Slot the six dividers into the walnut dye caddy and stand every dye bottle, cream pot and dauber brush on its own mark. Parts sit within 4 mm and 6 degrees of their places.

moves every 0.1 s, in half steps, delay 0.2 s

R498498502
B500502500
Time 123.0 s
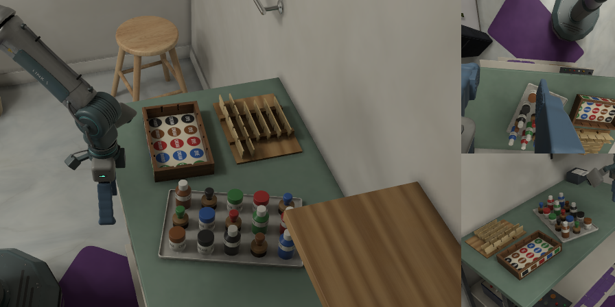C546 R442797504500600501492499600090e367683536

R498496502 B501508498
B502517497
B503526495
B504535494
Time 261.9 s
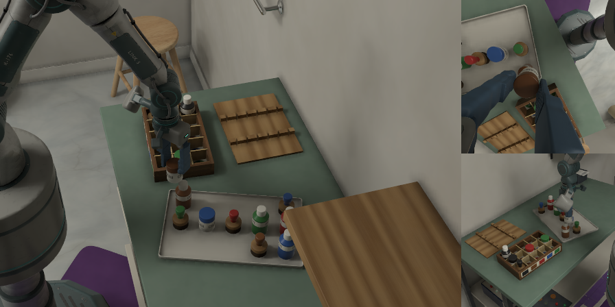C546 R472817552500600499415500552041e418675542

R486512618503476501500
R486514618503474501500
R488514617502474499500
R487514617502474499500
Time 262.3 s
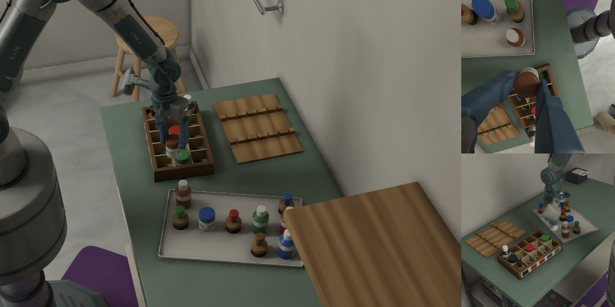C546 R469819575500600499407500537041e418677554

R488514616502474499500
R489514614502476500500
R489514608502476500500
R490518591502480500500
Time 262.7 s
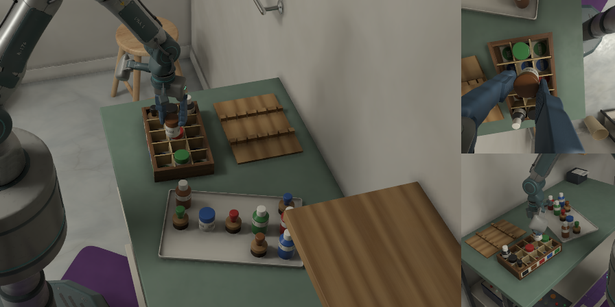C546 R467822599500600499402500520041e418682567

R494524569502484500500
R497534540502490500500
R499540518
R498528504
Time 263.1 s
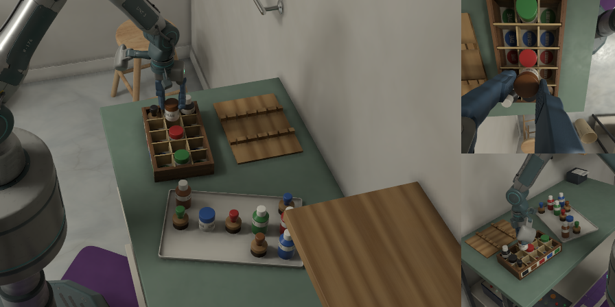C546 R465826617500600499400500506041e419688578

hold
R498498498
hold
hold
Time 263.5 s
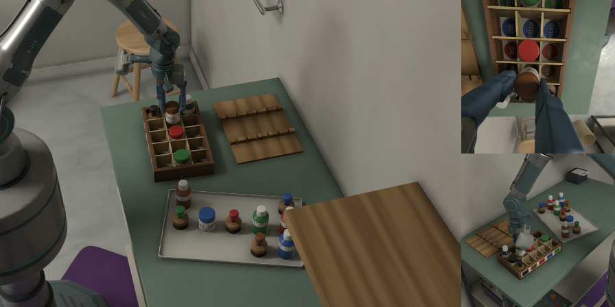C546 R465832620500600500400500504041e421692581

hold
R500496498
R500496496
hold
hold
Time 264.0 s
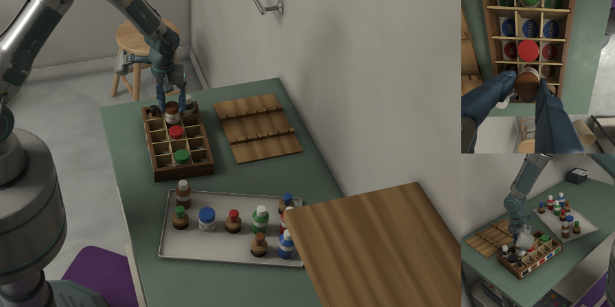C546 R465832620500600500400500504041e421692581

hold
R502502496
R504508496
R504514496
R500516498
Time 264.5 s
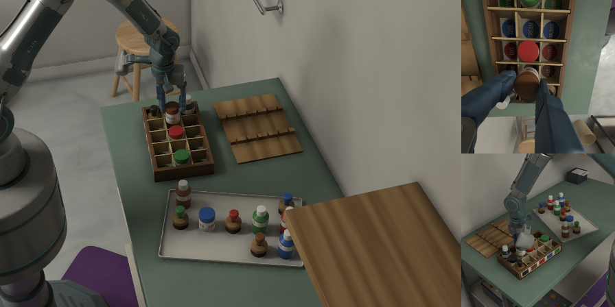C546 R465832620500600500400500504041e421692581

R500524498500500500500
R498532498
R498538498
R498536498
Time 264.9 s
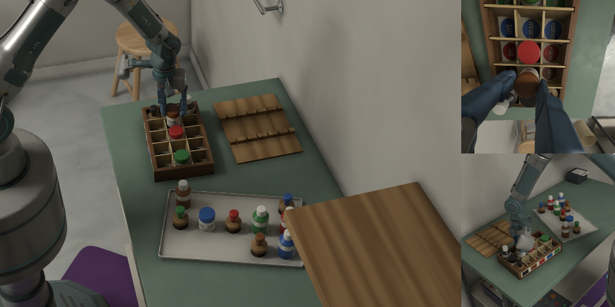C546 R466836619500600500400500504041e423695582

R500526500
R500516498
hold
R498500498
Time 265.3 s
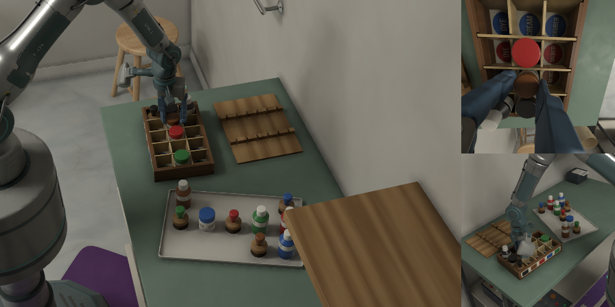C546 R466844619500600500400500504041e426700584

hold
hold
R498498498500500500511
hold
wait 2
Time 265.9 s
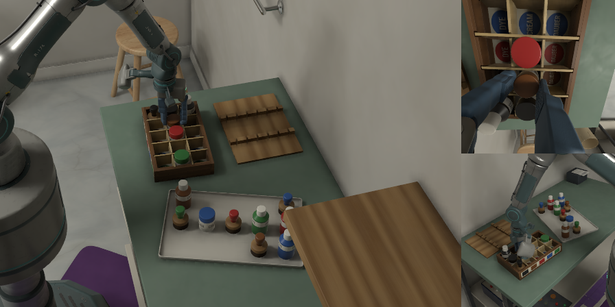C546 R466845619500600500400500504041e427700585

hold
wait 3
R498492498
R496486498
R496480498
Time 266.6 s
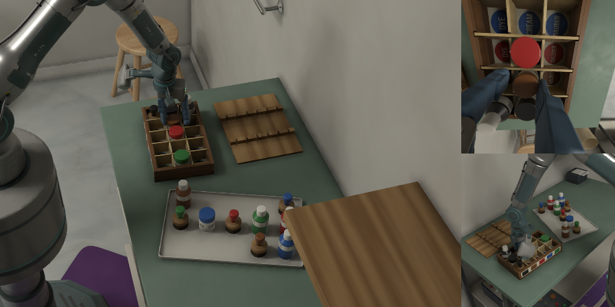C546 R466845619500600500400500504052e427701585

R498474498
R500472500
R500472498
R498482498
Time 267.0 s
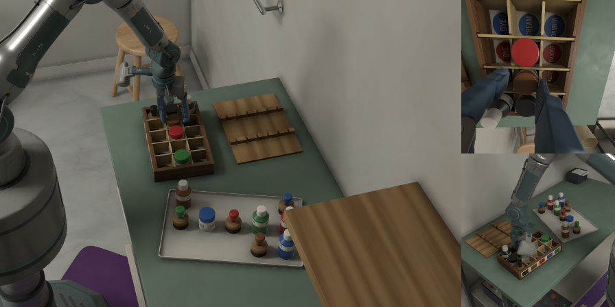C546 R465842619500600500400500504052e425698584

hold
hold
hold
R501486486500500500482
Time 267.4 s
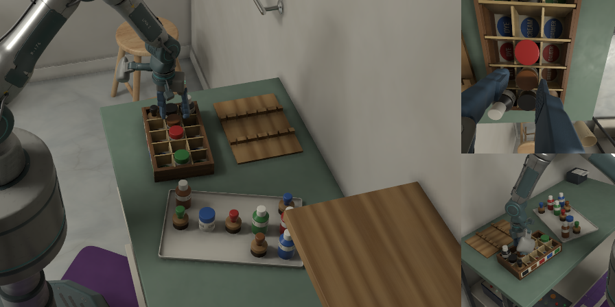C546 R465838619500600500400500504052e424696583

R505474468
R510470440
R513480415
R516484397
R518486389
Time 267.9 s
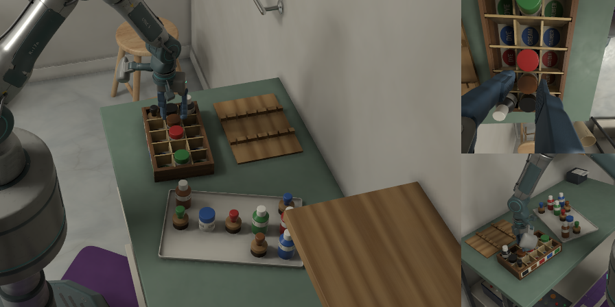C546 R466835614500600500400500504034e423693578

R518484385
R518484385
R518484385
R520486385
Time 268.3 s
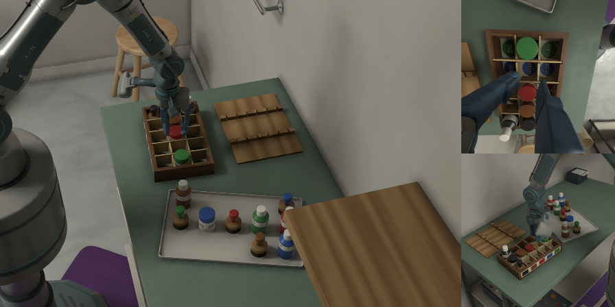C546 R470832593500600501400500504034e426688566

R518486385
R517486385
R516486391
R516490403
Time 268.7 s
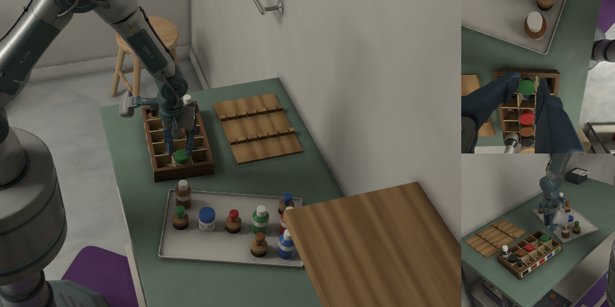C546 R474830570500600501400500504034e427684553

R511502426
R508514448
R503514474
hold
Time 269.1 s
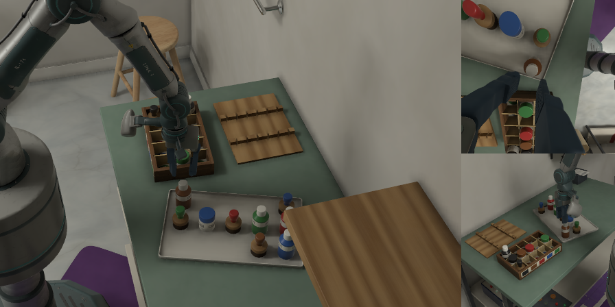C546 R478828550500600501400500504034e429683542

R496498500
hold
hold
hold
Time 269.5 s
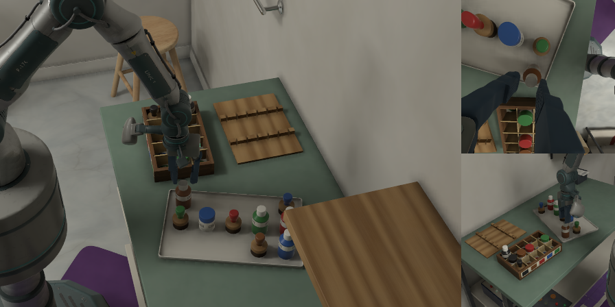C546 R478831547500600500400500504034e430684540

hold
R496498502
hold
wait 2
R498502500
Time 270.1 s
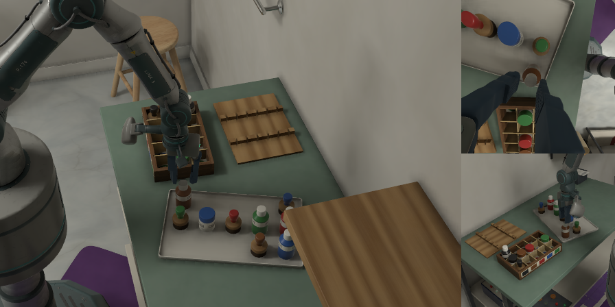C546 R478831547500600500400500504034e430684540

R500510500
R500520500
R498526502
R498524502
R498518500
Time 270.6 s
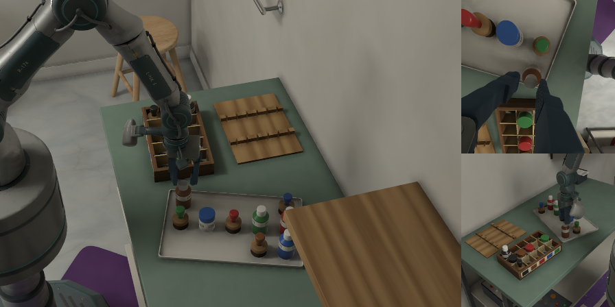C546 R478833547500600500400500504034e432685540

R500510500
R500504500
hold
hold
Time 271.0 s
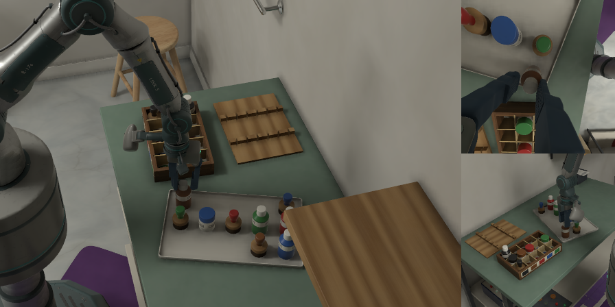C546 R479837547500600500400500504034e435688541

R498498500
hold
hold
R498498500500500500486
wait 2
R496496500
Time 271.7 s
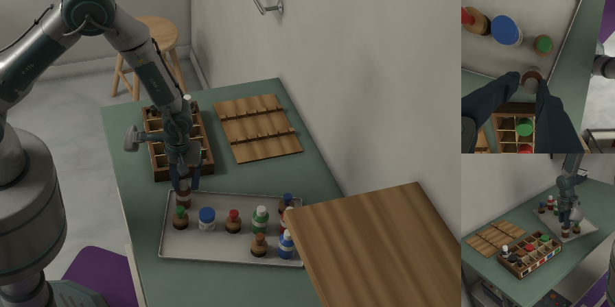C546 R479838547500600500400500504034e435689541

hold
hold
R498498500500500500495
hold
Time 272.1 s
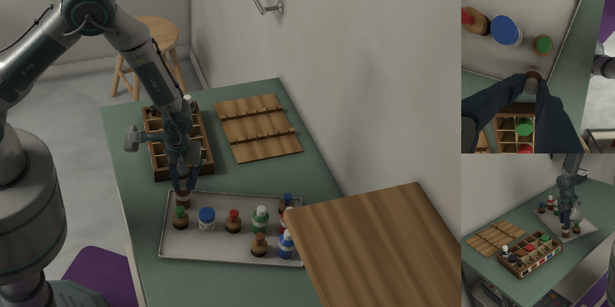C546 R479838547500600500400500504023e435689541

hold
R498480502
R498460506
R497442522
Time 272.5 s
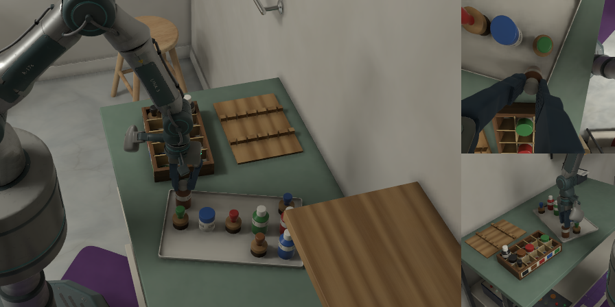C546 R479838547499600500400499504023e436689541

R498438540
R499436566
R502438584
R500446598
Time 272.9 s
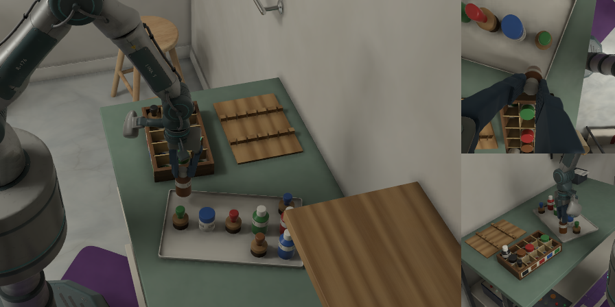C546 R479827553500600500400500504023e429683542

R500458604
R499476608
R501488610
R501496612
